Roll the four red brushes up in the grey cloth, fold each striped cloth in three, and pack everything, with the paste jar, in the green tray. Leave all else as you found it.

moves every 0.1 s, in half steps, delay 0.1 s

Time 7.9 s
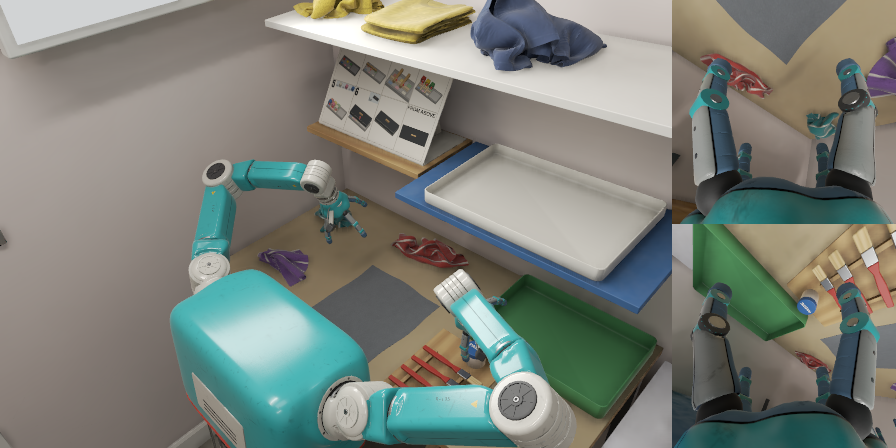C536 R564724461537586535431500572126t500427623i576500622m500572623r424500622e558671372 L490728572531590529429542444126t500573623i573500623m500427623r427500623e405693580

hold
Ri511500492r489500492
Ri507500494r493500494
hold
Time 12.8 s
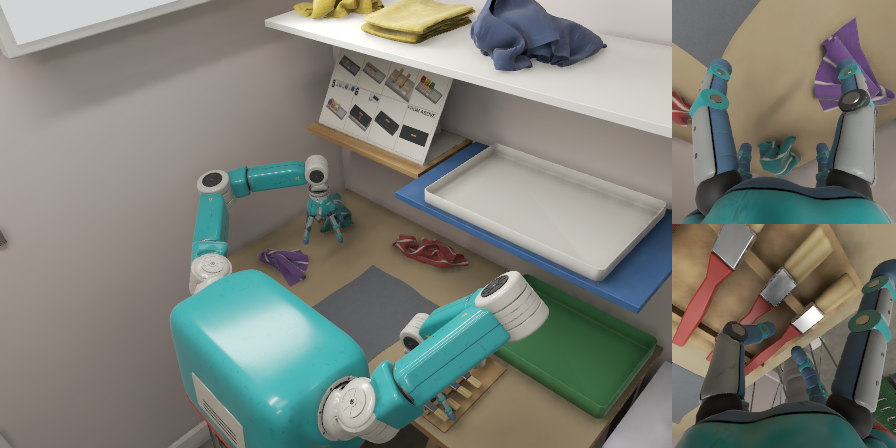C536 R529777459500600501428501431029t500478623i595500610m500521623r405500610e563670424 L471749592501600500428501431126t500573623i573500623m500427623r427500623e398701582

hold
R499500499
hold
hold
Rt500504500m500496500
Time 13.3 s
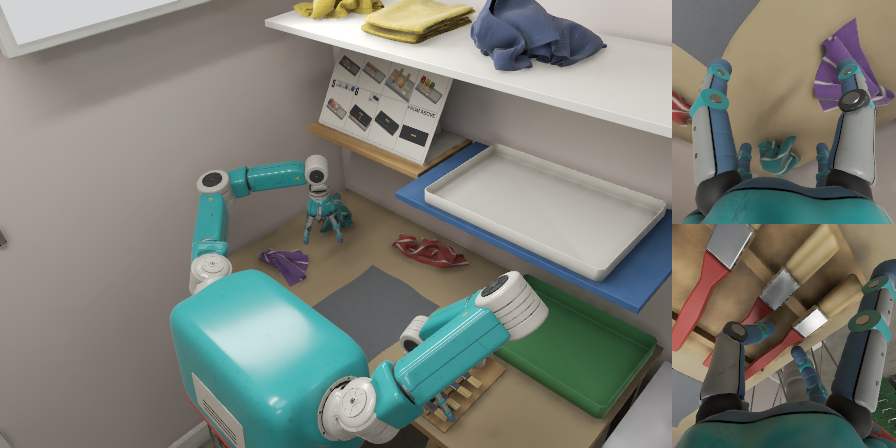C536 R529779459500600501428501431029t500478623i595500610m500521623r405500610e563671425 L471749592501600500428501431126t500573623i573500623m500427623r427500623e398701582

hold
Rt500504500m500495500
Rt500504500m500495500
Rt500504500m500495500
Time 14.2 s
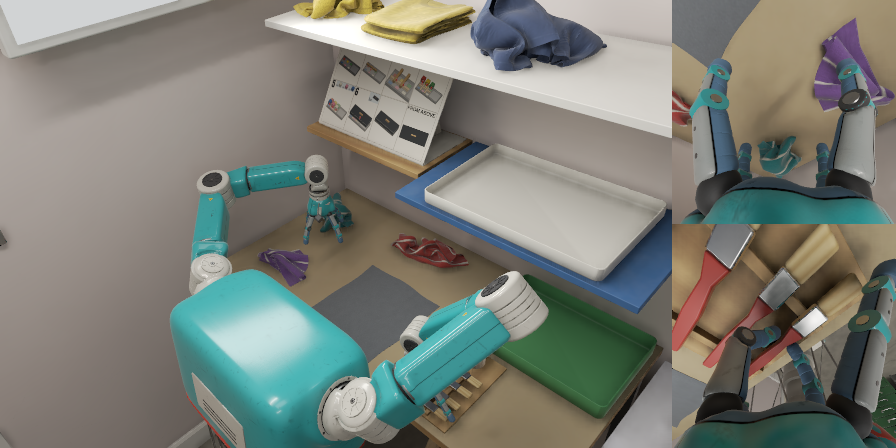C536 R529778459500600501428501431014t500486623i595500610m500513623r405500610e563671425 L471749592501600500428501431126t500573623i573500623m500427623r427500623e398701582

Rt500515491i494500505m500479486r506500505
Ri494500504m500479487r506500504
Ri495500504r505500504
Ri495500504r505500504
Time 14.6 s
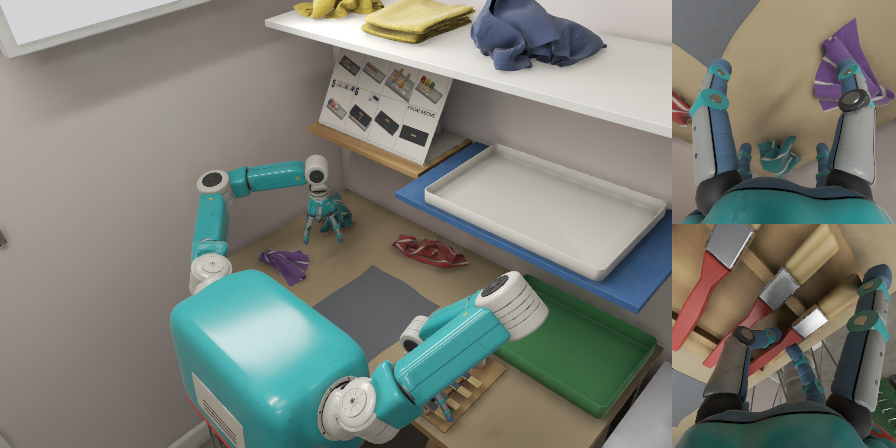C536 R529779459500600501428501431012t500487622i590500613m500512622r409500613e563671425 L471749592501600500428501431126t500573623i573500623m500427623r427500623e398701582

Rr505500504
hold
Re511514492
Re527536479
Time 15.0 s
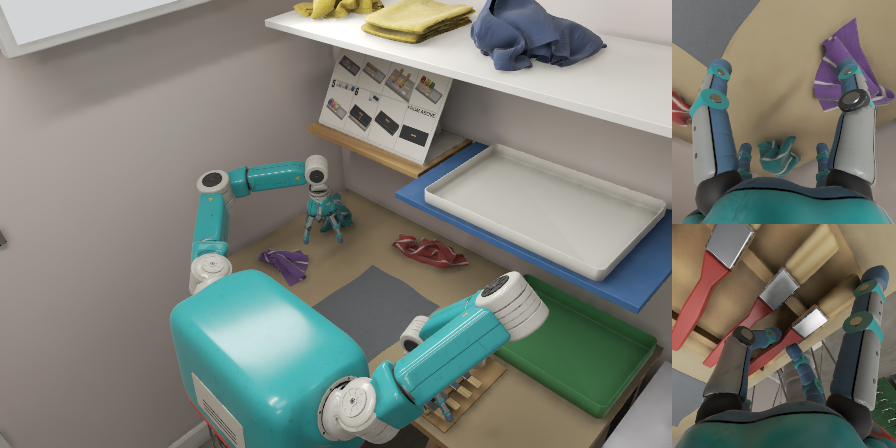C536 R529778459500600501428501431012t500487622i590500614m500512622r410500614e564672424 L471749592501600500428501431126t500573623i573500623m500427623r427500623e398702582

Ri495500504r505500504e534550472
Re533554474
Re530556474
Re526556478
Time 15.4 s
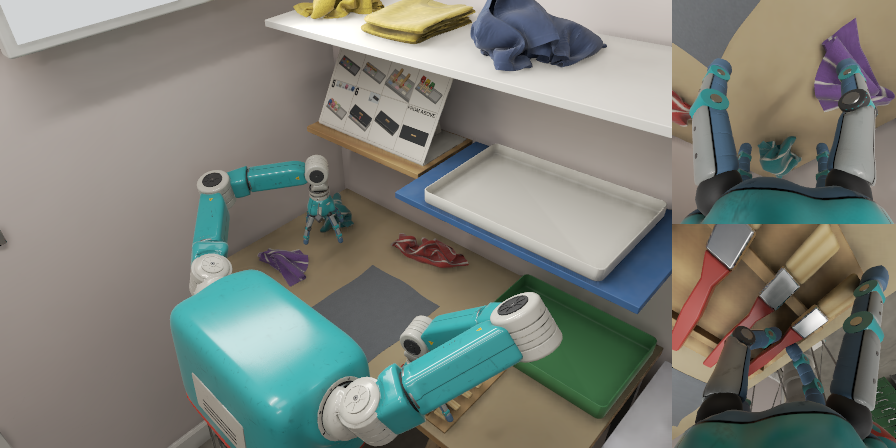C536 R529778459500600501428501431012t500487622i590500614m500512622r410500614e572684418 L471749592501600500428501431126t500573623i573500623m500427623r427500623e398701582

Re523554478
R499484499e513530479
R497464500
R495448515
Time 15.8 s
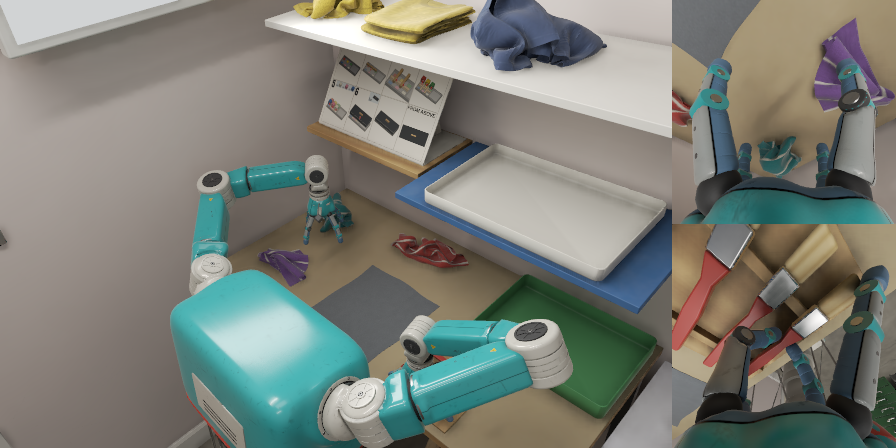C536 R529776459500600501428501431012t500487622i590500614m500512622r411500614e574689413 L471749592500600500428500431126t500573623i573500623m500427623r427500623e398702582

R489444538
R485460562
R480482580
R478494590
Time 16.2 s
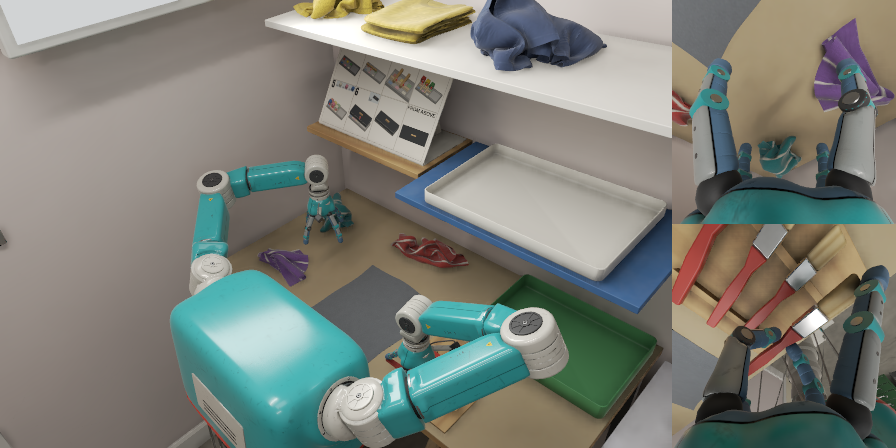C536 R526767469500600501428501431012t500487622i590500614m500512622r411500614e571685423 L471749592501600500428501431126t500573623i573500623m500427623r427500623e398702582

R477496592e471504589
R477498589
R478498590
R478498590
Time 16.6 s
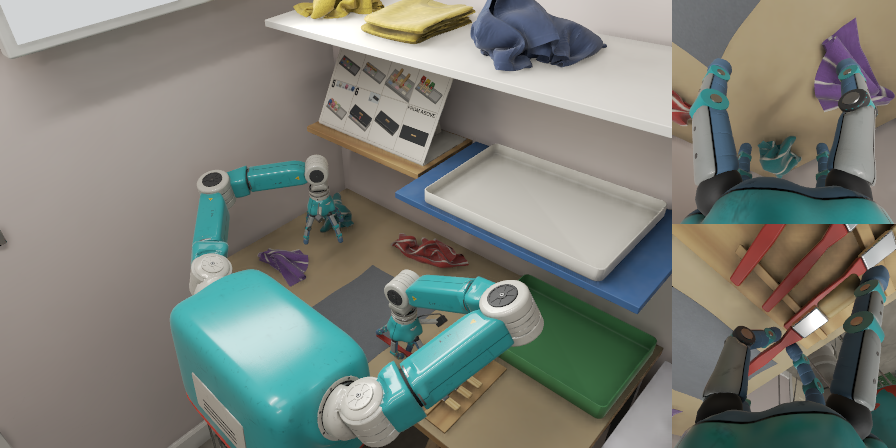C536 R521767489500600500428500431012t500487622i590500614m500512622r411500614e565687441 L471749592501600500428501431126t500573623i573500623m500427623r427500623e398701582

R477498592
R477498589501500499500
R477496589
R478496590
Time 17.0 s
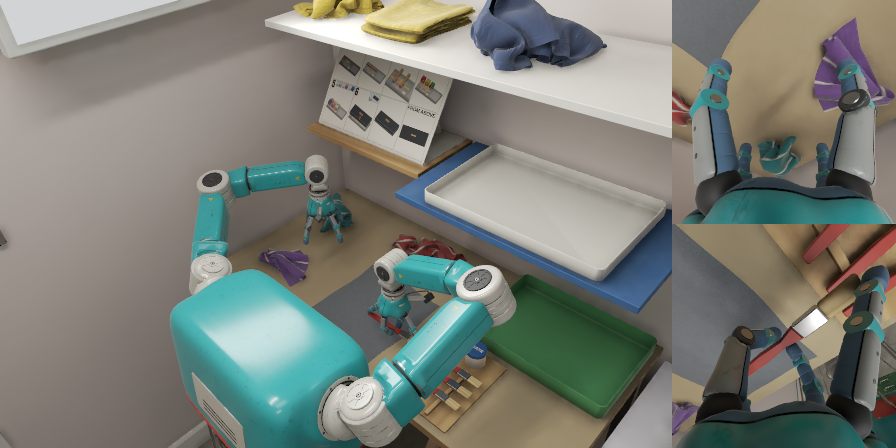C536 R516767509500600500428500431012t500487622i590500614m500512622r411500614e555691456 L471749592501600500428501431126t500573623i573500623m500427623r427500623e398701581

R478498590
R477500592
R478502590
R482514579
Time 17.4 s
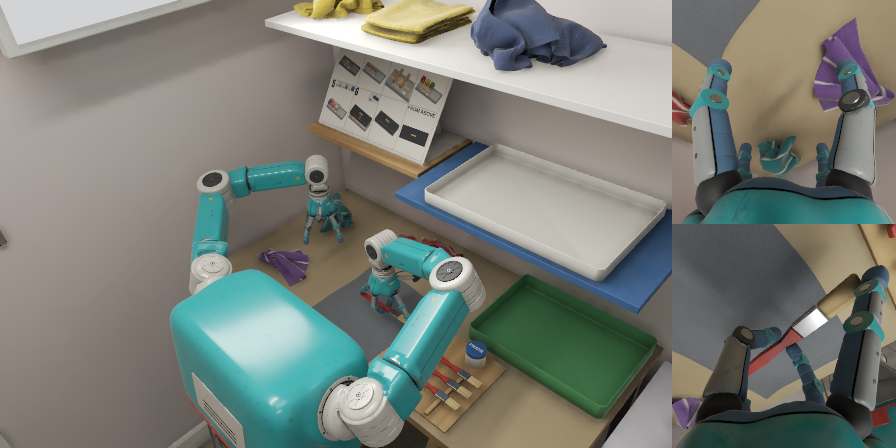C536 R511767529500600500428500431012t500487622i590500614m500512622r411500614e542697469 L471749592501600500428501431126t500573623i573500623m500427623r427500623e398701581

R486530563
R493536545
R495528530
R497516517
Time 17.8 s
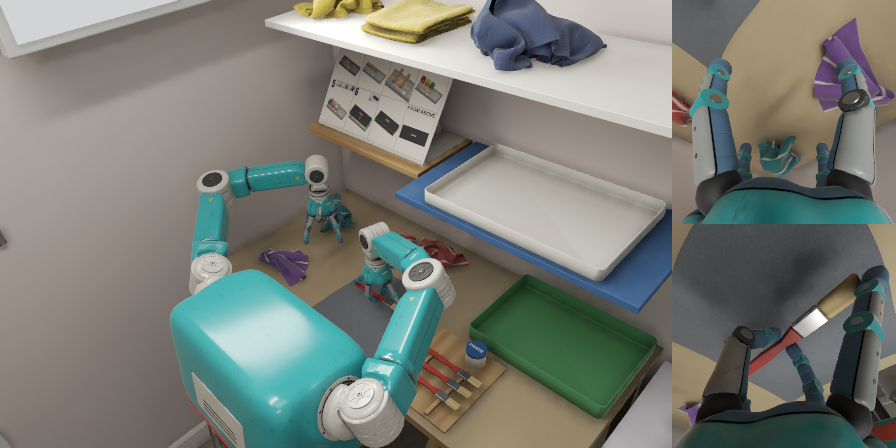C536 R509774542500600500428500431012t500487622i590500614m500512622r411500614e532706476 L471749592501600500428501431126t500573623i573500623m500427623r427500623e398701581

hold
hold
R499498499
R499506499
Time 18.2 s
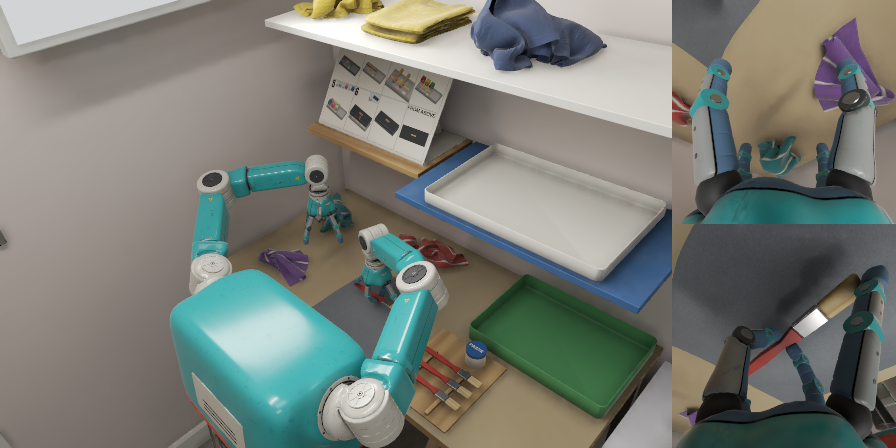C536 R509776543501600500428501431012t500487622i590500614m500512622r411500614e531707476 L471749592501600500428501431126t500573623i573500623m500427623r427500623e398701582

R499514499
R499516499
R499516499
hold
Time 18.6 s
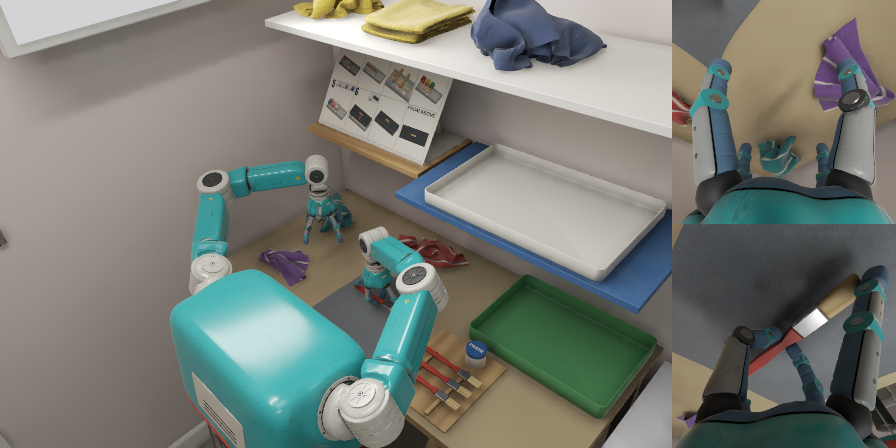C536 R508779543501600500428501431012t500487622i590500614m500512622r411500614e531709477 L471749592501600500428501431126t500573623i573500623m500427623r427500623e398701582

hold
hold
hold
R500500500
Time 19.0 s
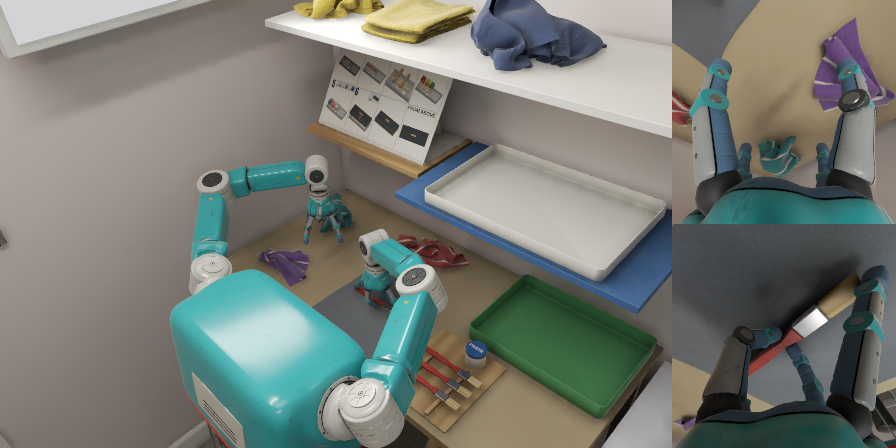C536 R508780543501600501428501431012t500487622i590500614m500512622r411500614e531709477 L471749592501600500428501431126t500573623i573500623m500427623r427500623e398701582

R500504500
hold
hold
hold
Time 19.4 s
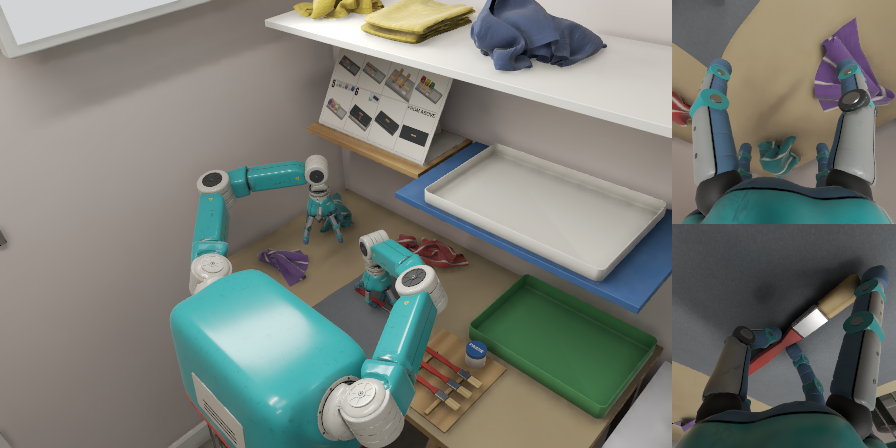C536 R509781544501600501428501431012t500487622i590500614m500512622r411500614e531710477 L471749592501600500428501431126t500573623i573500623m500427623r427500623e398701582

Rt500508496i498500502m500489494r502500502
Rt500499500i499500500m500499500r501500500
Rt500498500i499500500m500501500r501500500
Rt500498500i501500500m500502500r499500499
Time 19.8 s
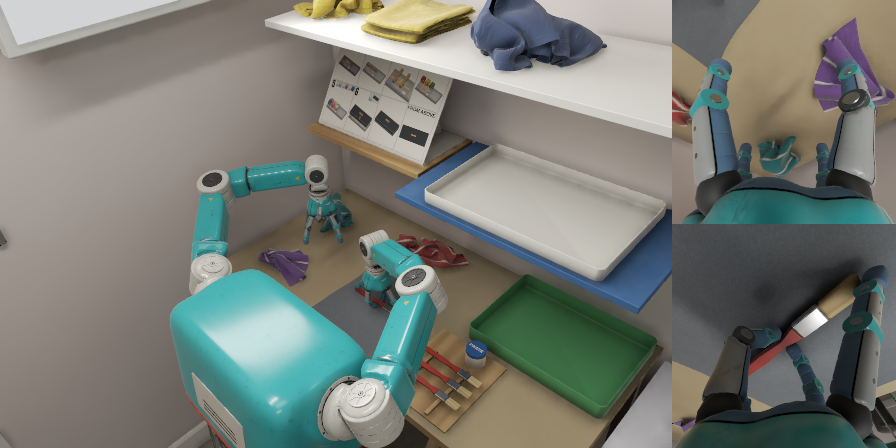C536 R509781544501600501428501431015t500485623i589500614m500513623r412500615e531710477 L471749592501600500428501431126t500573623i573500623m500427623r427500623e398701582

Rt500497499i501500499m500504499r497500498
Rt500496500i504500497m500506500
Ri505500496r496500497
Ri506500495r496500497
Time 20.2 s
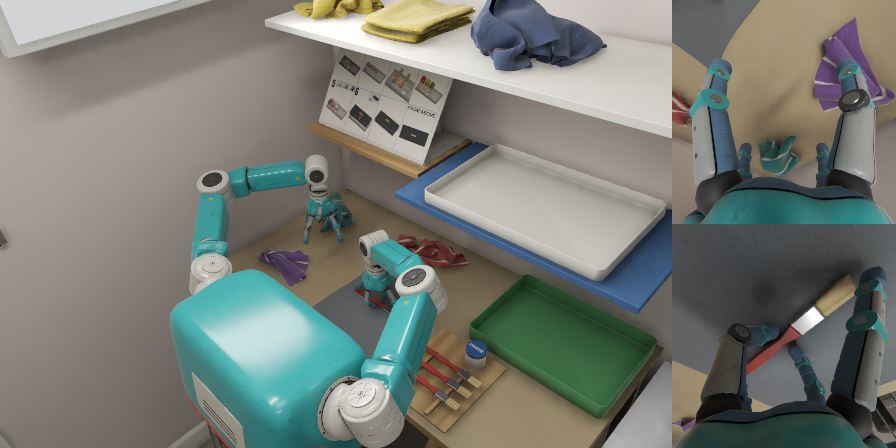C536 R509781544501600501428501431023t500481622i591500613m500518623r412500615e531710477 L471749592501600500428501431126t500573623i573500623m500427623r427500623e398701582

Rr496500497
R499498499t500499500i503500497m500501500
Ri503500497r496500497
Ri503500497r496500497
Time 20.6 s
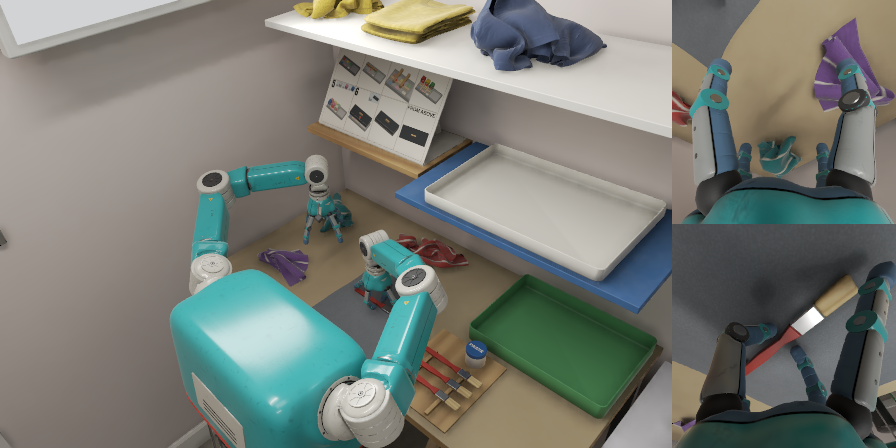C536 R509781544501600501428501431027t500480623i593500611m500520623r408500612e531710477 L471749592501600500428501431126t500573623i573500623m500427623r427500623e398701582

Ri502500498
R499486499r497500497
R499466499r498500498
R502448493i502500498
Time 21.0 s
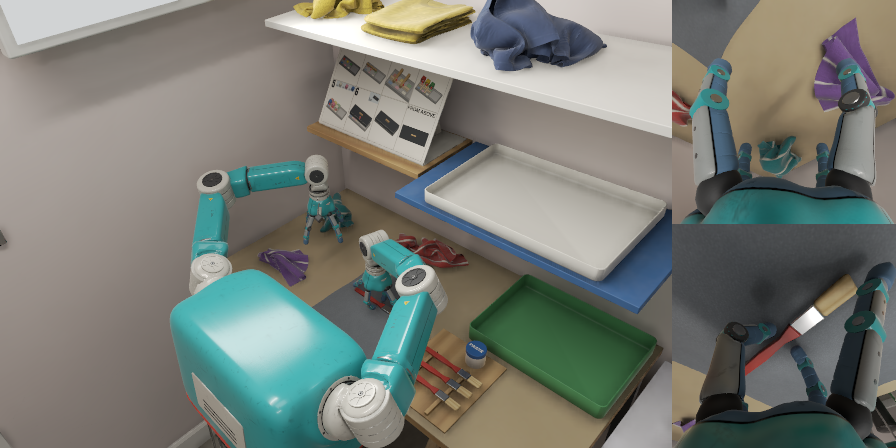C536 R509779543501600501428501431028t500479623i592500612m500520623r405500609e531708476 L471749592501600500428501431126t500573623i573500623m500427623r427500623e398701582

R505436482
R511446459i504500496
R520472437
R527492421
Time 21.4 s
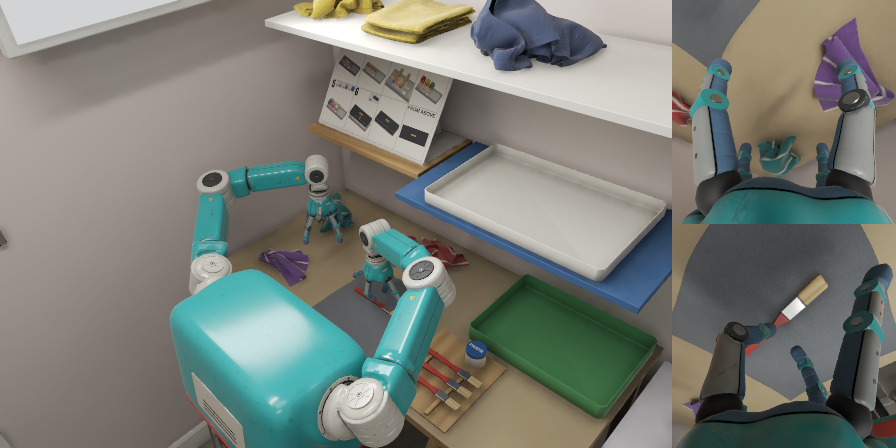C536 R510768537501600501428501431028t500479623i592500612m500520623r404500608e540699471 L471749592501600500428501431126t500573623i573500623m500427623r427500623e398701582

R527498416
R526498414
R526498417
R526498417
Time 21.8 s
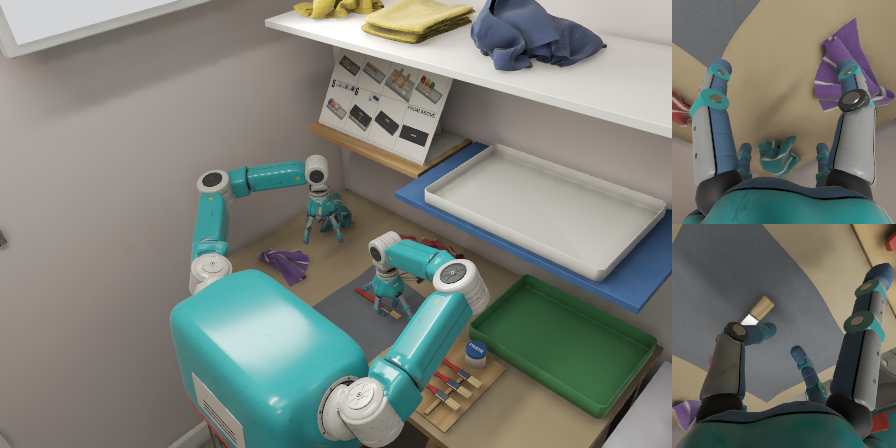C536 R517768519501600501428501431028t500479623i592500612m500520623r404500608e554694458 L471749592501600500428501431126t500573623i573500623m500427623r427500623e398701582

R526498417
R526498417
R526498417
R526496417
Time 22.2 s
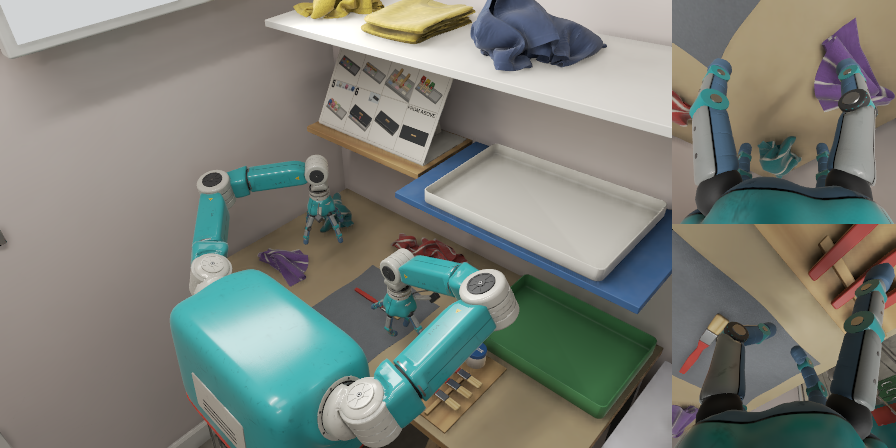C536 R523768502501600501428501431028t500479623i592500612m500520623r404500608e564690444 L471749592501600500428501431126t500573623i573500623m500427623r427500623e398701582

R527496418
R527498418
R526498417
R526498417
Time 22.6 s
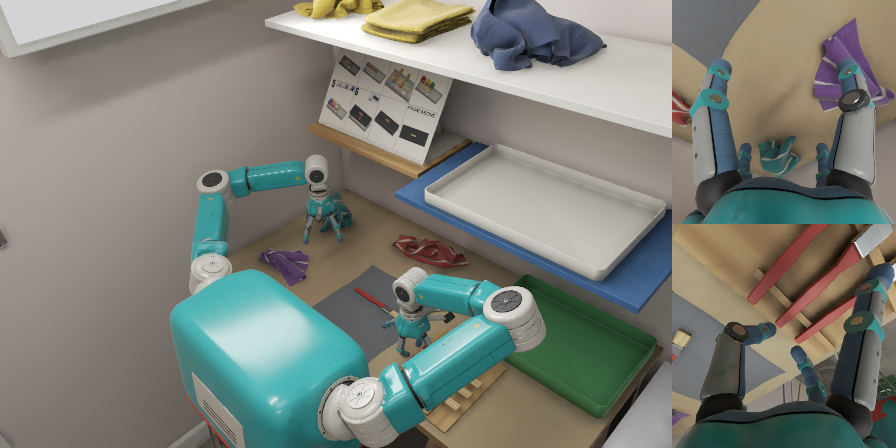C536 R529768484501600501428501431028t500479623i592500612m500520623r404500608e571689428 L471749592501600500428500431126t500573623i573500623m500427623r427500623e398701582

R527502418
R524516433
R519536457
R512542480
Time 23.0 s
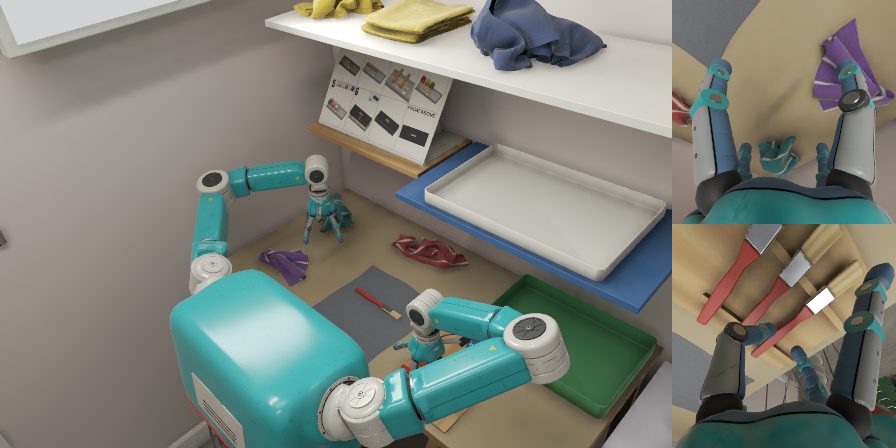C536 R535771468501600501428501431028t500479623i592500612m500520623r404500608e575691414 L471749592501600500428501431126t500573623i573500623m500427623r427500623e398701582

R504536493
R500522497
R499508499
hold
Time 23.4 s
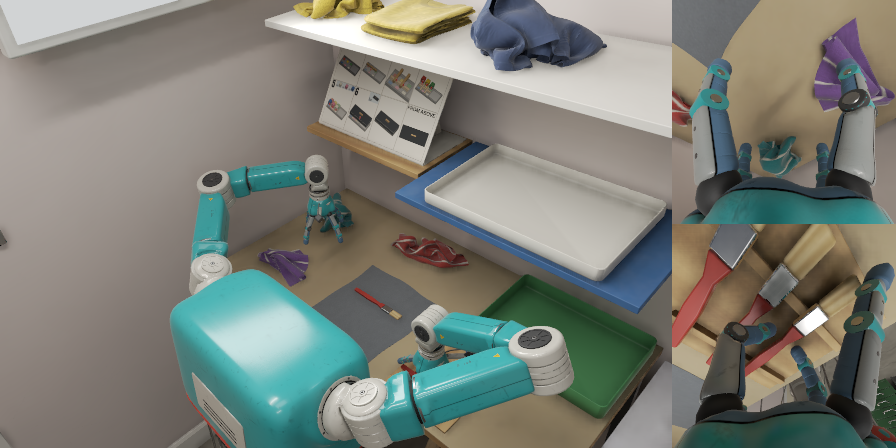C536 R536778466501600501428501431028t500479623i592500612m500520623r404500608e576695414 L471749592501600500428501431126t500573623i573500623m500427623r427500623e398701582

hold
Rt500503500m500496500
Rt500504500m500495500
Rm500495500
Rt500504501m500495500
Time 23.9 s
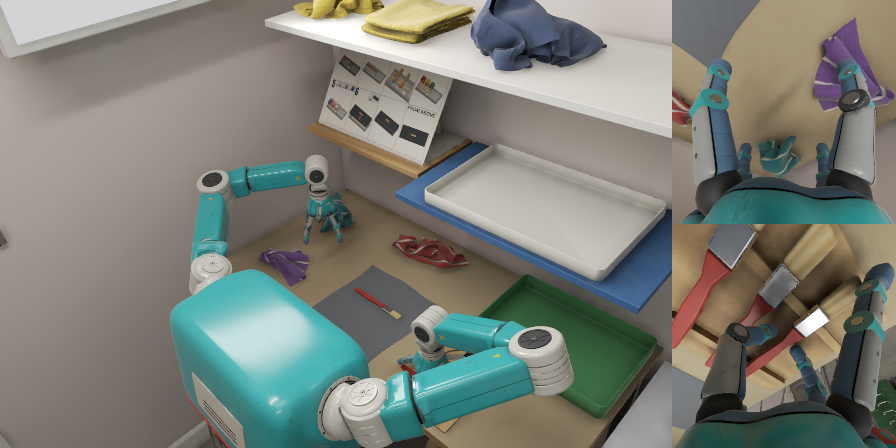C536 R536778467501600501428501431021t500482623i592500612m500517623r404500608e576695414 L471749592501600500428501431126t500573623i573500623m500427623r427500623e398701582

Rt500504501m500495500
Rt500505500m500495500
Rt500501499m500498499
Rt500507496i503500497m500490494r502500502
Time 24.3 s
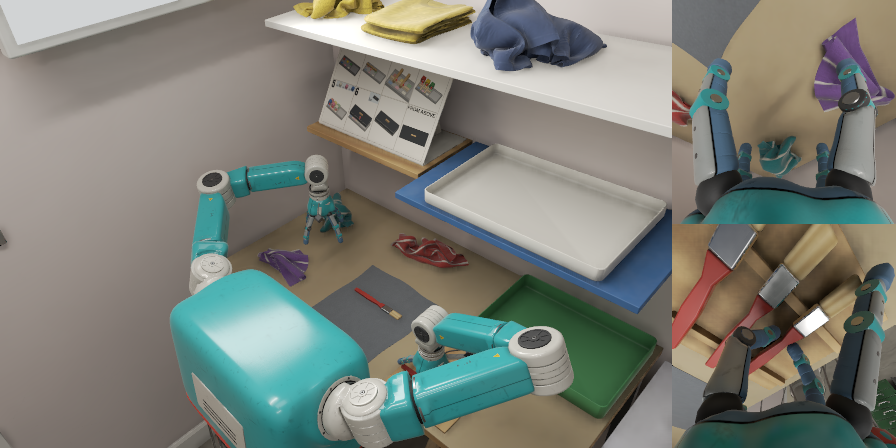C536 R536778467501600501428501431015t500486624i592500612m500514624r404500608e576695414 L471749592501600500428501431126t500573623i573500623m500427623r427500623e398701582

Rt500512493i501500500m500482489r505500504
Rt500516491i498500502m500478486
Ri496500503r505500504
Ri495500504r505500504
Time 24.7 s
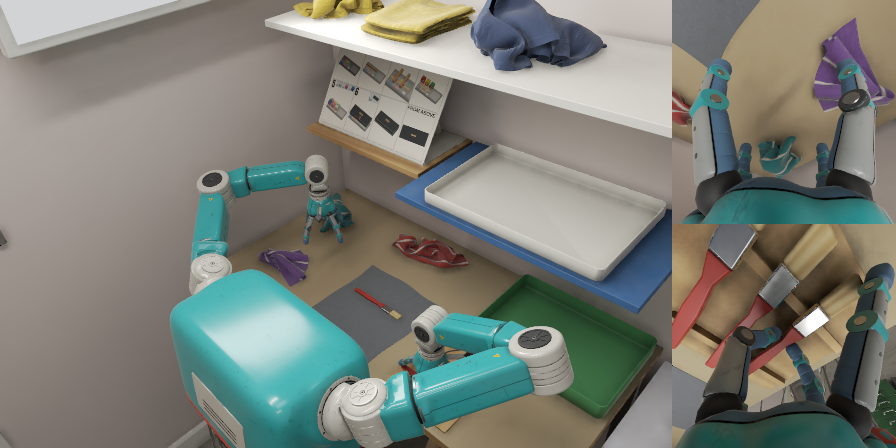C536 R536778467501600501428501431012t500487623i591500613m500512622r408500612e576695414 L471749592501600500428501431126t500573623i573500623m500427623r427500623e398701582

Ri495500504r505500504
Ri495500504r505500504
hold
R499494499
R499476499i495500504r505500504
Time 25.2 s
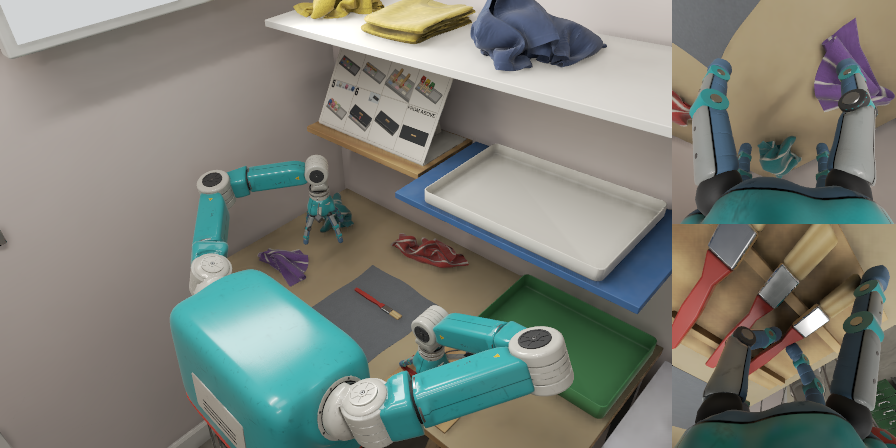C536 R536778466501600501428501431012t500487623i590500614m500512622r410500614e576694414 L471749592501600500428501431126t500573623i573500623m500427623r427500623e398701582

R497456503
R490446521
R481448541e485470536
R472468563e482482568
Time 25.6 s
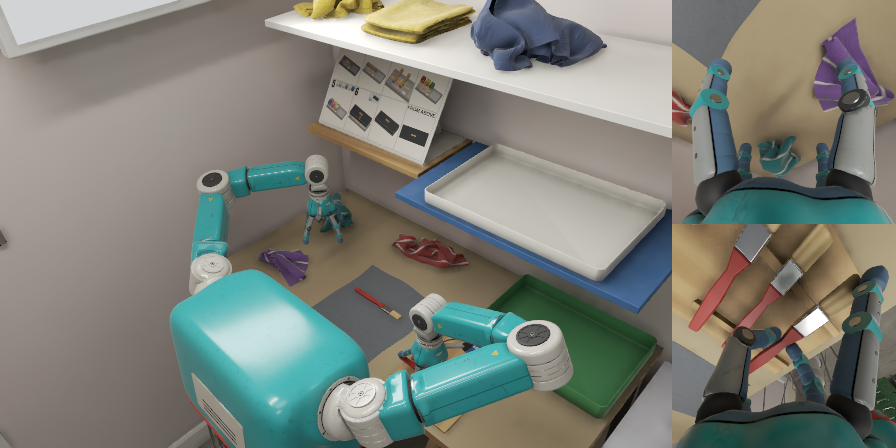C536 R534768471501600501428501431012t500487623i590500614m500512622r411500614e574689416 L471749592501600500428501431126t500573623i573500623m500427623r427500623e398702582

R467488579e480496586
R466496586e474504591
R463498586
R463498586
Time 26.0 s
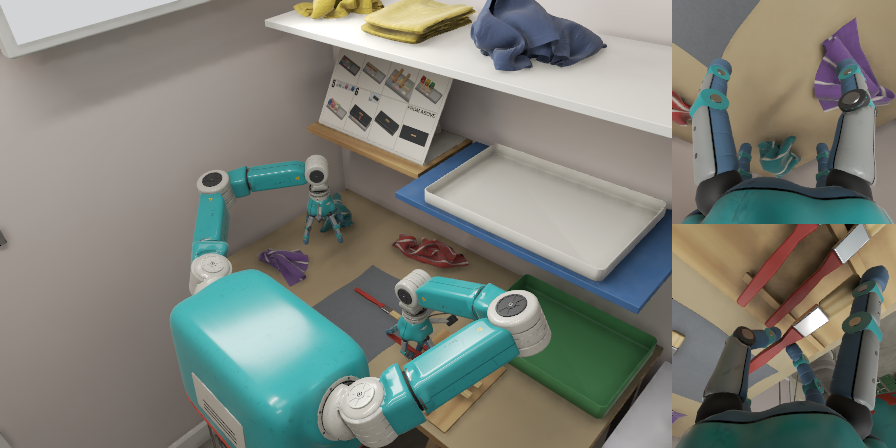C536 R527767489501600500428501431012t500487623i590500614m500512622r411500614e568689435 L471749592500600500428501431126t500573623i573500623m500427623r427500623e398702582

R463496586
R463496586
R463498586
R463498586
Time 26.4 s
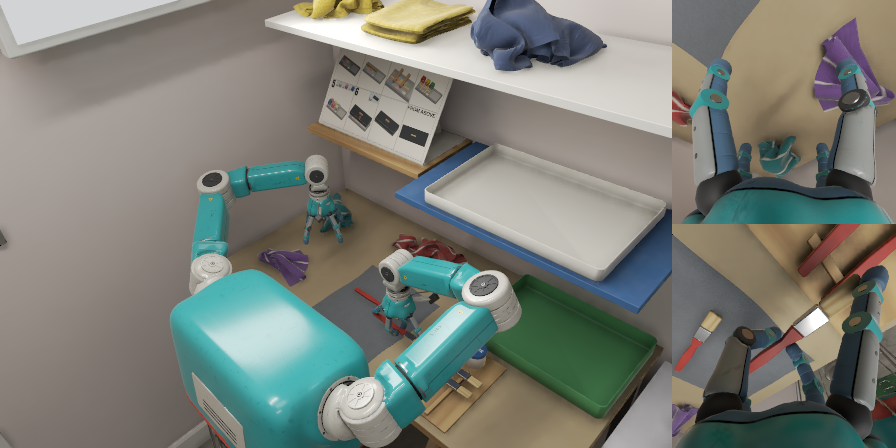C536 R519767508501600500428501431012t500487623i590500614m500512622r411500614e559692452 L471749592501600500428501431126t500573623i573500623m500427623r427500623e398701582

R464498584
R463496586
R463498586
R463502583
